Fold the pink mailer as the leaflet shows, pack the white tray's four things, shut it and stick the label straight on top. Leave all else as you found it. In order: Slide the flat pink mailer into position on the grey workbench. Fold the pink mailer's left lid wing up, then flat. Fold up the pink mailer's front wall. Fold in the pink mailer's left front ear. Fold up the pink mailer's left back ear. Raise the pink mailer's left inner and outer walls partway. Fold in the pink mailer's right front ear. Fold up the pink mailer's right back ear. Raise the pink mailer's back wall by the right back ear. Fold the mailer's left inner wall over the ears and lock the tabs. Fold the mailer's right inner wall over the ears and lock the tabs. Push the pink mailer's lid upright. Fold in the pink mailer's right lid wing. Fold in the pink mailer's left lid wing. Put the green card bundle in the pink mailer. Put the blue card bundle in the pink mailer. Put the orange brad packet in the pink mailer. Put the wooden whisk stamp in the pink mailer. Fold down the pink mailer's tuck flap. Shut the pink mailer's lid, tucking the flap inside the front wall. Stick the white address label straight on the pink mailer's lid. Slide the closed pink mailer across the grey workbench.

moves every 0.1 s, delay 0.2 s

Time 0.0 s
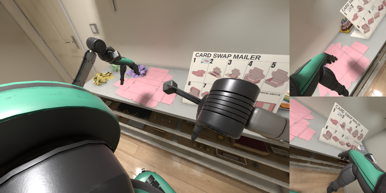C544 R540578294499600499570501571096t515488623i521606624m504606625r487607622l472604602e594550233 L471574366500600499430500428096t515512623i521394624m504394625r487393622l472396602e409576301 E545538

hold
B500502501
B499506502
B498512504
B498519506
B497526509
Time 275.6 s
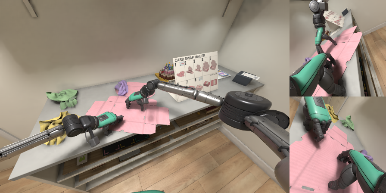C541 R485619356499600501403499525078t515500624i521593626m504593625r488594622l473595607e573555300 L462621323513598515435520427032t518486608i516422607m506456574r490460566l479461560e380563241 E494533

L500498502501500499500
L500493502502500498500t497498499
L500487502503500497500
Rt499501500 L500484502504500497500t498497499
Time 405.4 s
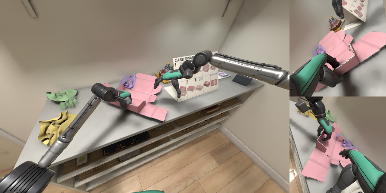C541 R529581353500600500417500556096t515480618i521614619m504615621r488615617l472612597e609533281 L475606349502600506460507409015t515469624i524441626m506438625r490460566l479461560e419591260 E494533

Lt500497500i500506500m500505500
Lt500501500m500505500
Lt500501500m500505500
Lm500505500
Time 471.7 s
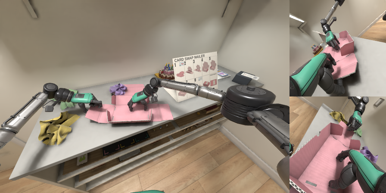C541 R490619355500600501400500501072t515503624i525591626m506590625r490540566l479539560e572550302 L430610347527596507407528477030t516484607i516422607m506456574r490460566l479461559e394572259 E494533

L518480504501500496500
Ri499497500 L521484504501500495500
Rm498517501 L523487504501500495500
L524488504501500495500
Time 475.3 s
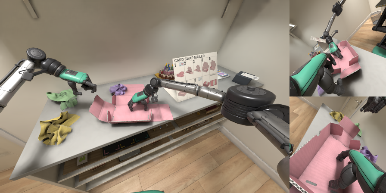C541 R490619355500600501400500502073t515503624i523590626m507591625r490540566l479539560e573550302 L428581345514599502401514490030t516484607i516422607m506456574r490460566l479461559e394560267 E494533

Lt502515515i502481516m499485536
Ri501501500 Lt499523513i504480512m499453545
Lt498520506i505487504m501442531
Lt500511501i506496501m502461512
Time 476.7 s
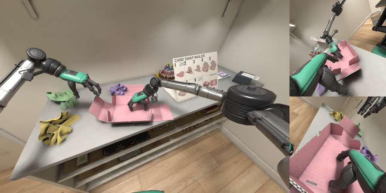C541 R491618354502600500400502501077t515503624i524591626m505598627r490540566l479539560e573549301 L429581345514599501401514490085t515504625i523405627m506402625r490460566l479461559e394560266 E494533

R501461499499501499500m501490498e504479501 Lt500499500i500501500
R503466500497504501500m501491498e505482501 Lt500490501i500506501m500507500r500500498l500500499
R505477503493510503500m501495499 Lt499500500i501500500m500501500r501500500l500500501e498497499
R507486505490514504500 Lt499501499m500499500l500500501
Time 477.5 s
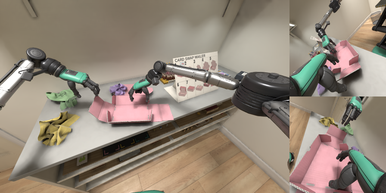C541 R493598355497599486402500522073t515503624i524591626m506591625r490540566l479539560e578540301 L429581345514599501401514490077t515499624i524407625m506407625r490460566l479461560e393559266 E494533

R508494505490516504500 L520508501500500506500
R508494505490516505500 L534515502499501509500
R508495504490516505500 L545521504499501510500
R508495505490516505500e509497497 L551525507499500509500
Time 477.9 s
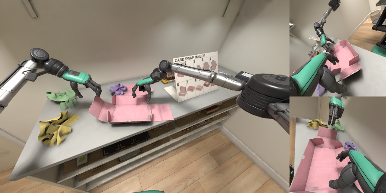C541 R496595357487596474410499544073t515503625i524591626m506591625r490540566l479539560e582541300 L434583345508600501401508490078t515500624i524407625m506407625r490460566l479461560e396560268 E494533

R507495505490515505500 L551528508499500507500
R507494505490515505500 L549530509500500505500
R507494503490516504500 L548532509500500503500
R508494503490516504500 L545532506500500502500
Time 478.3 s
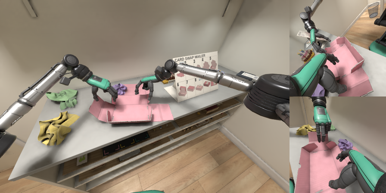C541 R498593359473590465422501563073t515503625i524591626m506591625r490540566l479539560e586540298 L454594348496600499401496491078t515500624i524407625m506407625r490460566l479461560e405564274 E494533

R508495504490516505500 L538530503500500503500
R508495504490516505500 L527526500
R507495503490516505500 L516521499501500501500
R507494504490516505500 L506518499
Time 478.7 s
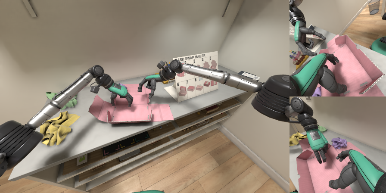C541 R501590360458582460439507579073t515503625i524591626m506591625r490540566l479539560e590539296 L471607350492600498401492491078t515500624i524407625m506407625r490460566l479461560e415568278 E494533

R507494503490515505500e509493495 L502517500
R508494503490515504500 L500518500e500503498
R508494503490516504500 L500517500
R506495503492513504500 L499516500
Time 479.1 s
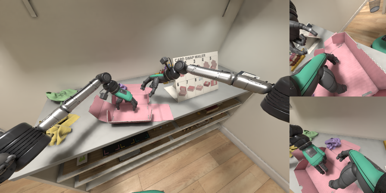C541 R504587362444573460457516589073t515503625i524591626m506591625r490540566l479539560e594537294 L474614350492600499401492491078t515500624i524407625m506407625r490460566l479461560e416570277 E494533

R503498501496507502500 L500517499
L498519499m500498501
R500501502 L498519499i499499500m500497501
L498518499498500504500i499498500m500496501
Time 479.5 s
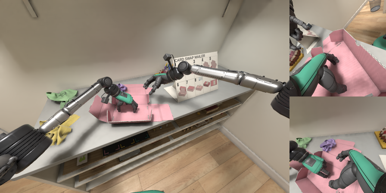C541 R505586363436567463470523593073t515503625i524591626m506591625r490540566l479539560e596536293 L474618351494600500401494490076t515500624i524408625m506409625r490460566l479461560e416572278 E494533

L498518499i499498501
Li499497501m500495501
Lm500494502
hold
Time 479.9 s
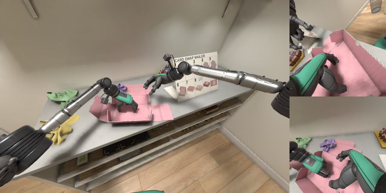C541 R505586363436567463470523593073t515503625i524591626m506591625r490540566l479539560e596536293 L474618351496600500401496491076t515500624i524408625m506409624r490460566l479461560e417572278 E494533

R501501503 Li499497500m501494501
hold
Li499496500m501493501
hold
Lm501492501
hold
Rt500496500i500505499m500502500 Li498496499
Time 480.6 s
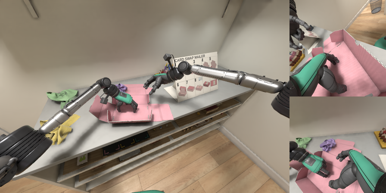C541 R505585363436567463470523593073t515503625i524591626m506591625r490540566l479539560e596536293 L474618351497600500400497491077t515500624i524407626m506408625r490460566l479461560e417572278 E494533

Rt500484497i499518494m500512497r499501511l500500502
Rt498472491i498530487m499520494r497520539l499505527 Lm501492501
Rt499469485i497529485m498529488r496561546l495536545 Lm501491502
Rt499478486i498520487m498527486r497583524l491578526
Rt501488490r500563500l491578494
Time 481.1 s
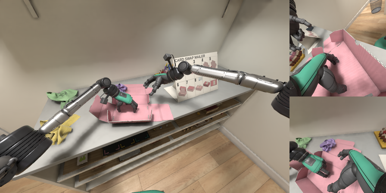C541 R505585363436567463470523593096t514481619i522615617m506607621r488549596l478539578e596536293 L474618351496600501401497491077t515500624i524407625m506408625r490460566l479461560e416572277 E494533

Ri500504497l495546478 Li498496500m501490502
Rr501512493
R501502503m500501499l500505495
R501511503r500505497l500501499 Li497495499
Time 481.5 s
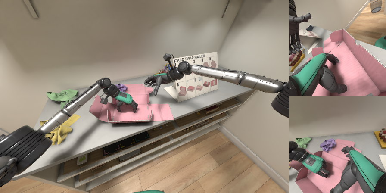C541 R505585364436567463470523593096t515463607i521630607m504630609r487625608l469622586e596536293 L474618351496600501401496491077t515500624i524407626m506408625r490460566l479461560e416572277 E494533

R502523503l500501499 Lm501489502
R502531504
R502533504 Li499499500m500488502
R502531501 Li502503500
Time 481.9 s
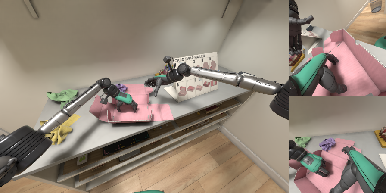C541 R506591364436567463470523593096t515463607i521630607m504630608r487631604l469625583e596540294 L474618351496600501401496490079t515500624i522403625m507409625r490460566l479461560e416572277 E494533

R501527498 Li502504500m499486502
R501518493500501500500 Li502504500
R501511488501502500500e510497494 Li501503501m499485502
R500506484502502500500e513492492 Li501503501
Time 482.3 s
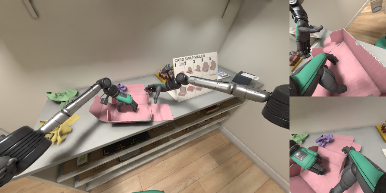C541 R506602363436567463470523593096t515463607i521630607m504630608r487631604l469625583e596545293 L474618351496600501401496490078t515500624i523405625m507409624r490460566l479461560e416572277 E494533

R500504483503503500500e513491491 Li501503501m499484502
R499502483503504501500m499499501e513490491 Li501504501
R498502483503504501500r501499501 Lm498484502
R498504484503504500500
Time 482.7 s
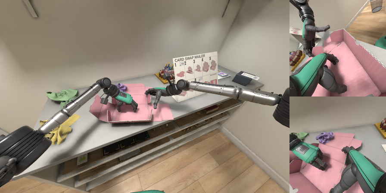C541 R506604356434568468474519595096t515463607i521630607m505632607r487632604l469625583e601541289 L474618351496600501401496490078t515500624i523405625m507409625r490460566l479461560e416572277 E494533

R498505485503504500500m497497502 Li501505500
R498508486503505500500r502497502e504491496 Lm498483501
R497509488503505500500m496496502e505499495
R495510487504506501500r502496503e508515492
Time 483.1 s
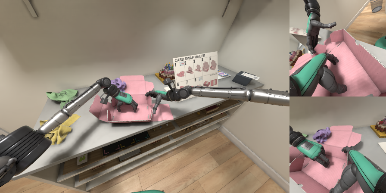C541 R506604349432570477480512597096t515463607i521630607m506632607r487633603l469625583e604535287 L474618351496600501401496490077t515500624i524406625m507409625r490460566l479461560e416572277 E494533

R493512487505507501500m495496502 Lm498483501
R493513490506509501500r502495503 Li500503501
R493513493509511501500m494497502
R494510497508510501500r503494503
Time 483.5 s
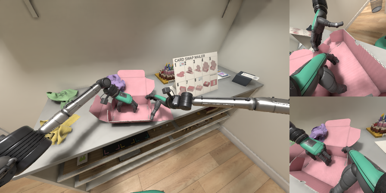C541 R503606344430571490488502599096t515463607i521630607m506630608r486633603l469625583e608546282 L474618351496600501401496490077t515500624i524407625m506408625r490460566l479461560e416572277 E494533

Rm494498501r503494503 Lm498482501
R500504503t499500500m494498501
Rr504495503
Rm494499500
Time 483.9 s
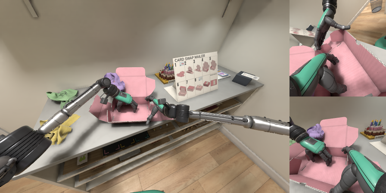C541 R501608342429571504498493600096t515463606i521630607m505629609r486631604l469625583e609554279 L474618351496600501401496490077t515500624i524407625m506408625r490460566l479461560e416572277 E494533

Rt498501500m494500500
Rr505495503
Rt499501499m494500499r505495504
Rm494500499
Rr506495504 Lm498482500
Rt500501501i500499501m495499500r505495504l500499501 Lm498481500
R501504506499501500500t500506507i500494506m498494505r502492506l502495506
